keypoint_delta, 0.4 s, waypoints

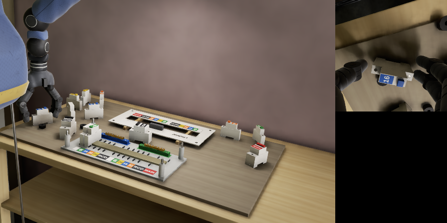R -447 548 1403, 0 100 0, 71 0 70, 90, tips 0 -56 177, 15 56 178, -15 55 178. Base. Camera 598, 3 33 94, 100 -8 0

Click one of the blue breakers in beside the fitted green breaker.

R500500500522500522478500479t500525500i500500500m500478498 B500500500
